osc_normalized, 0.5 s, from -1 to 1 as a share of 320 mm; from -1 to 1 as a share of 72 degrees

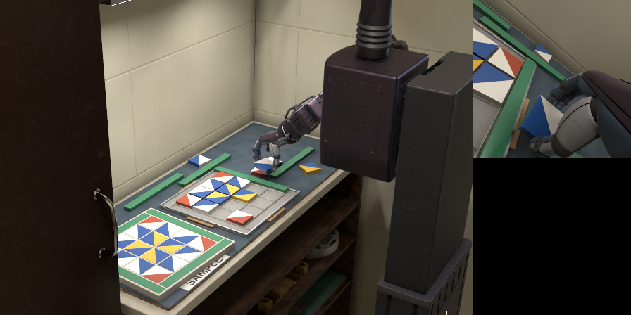R 445 -291 64, 13 -3 -99, 97 -20 13, 43, tips 13 11 105, 20 66 105, 5 66 105, -8 35 48, -18 34 43. Base. Camera -461 1261 933, 49 -76 -43, -84 -55 1

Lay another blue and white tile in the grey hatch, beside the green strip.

[-0.031, 0.188, -0.041, -0.005, -0.023, 0.124, 0.31, -0.003, -0.006, 0.002, 0.000, 0.000, 0.000, 0.001, 0.004, 0.002, 0.000, 0.000, 0.000, 0.000, 0.000, 0.000, 0.000, 0.000, 0.000]
